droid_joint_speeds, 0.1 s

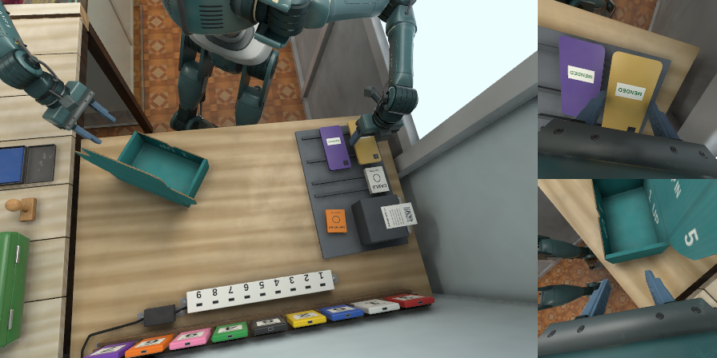R joints 100 45 -107 102 -65 58 -46, 457 -101 105, -4 47 -88, 100 7 0, 60. L joints 98 137 -100 120 -97 88 -161, 123 561 57, 1 0 -100, -58 82 0, 70. Torso joints 393. Base. Camera 634 396 836, -32 -6 -95, -42 90 9

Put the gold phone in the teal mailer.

[-0.02, 0.01, -0.01, 0.01, -0.02, -0.03, -0.01, 0.45, 0.20, -0.33, -0.01, 0.40, 0.00, 0.24, 1.05, 0.42, 0.014, 0.000, 0.000, 0.00]
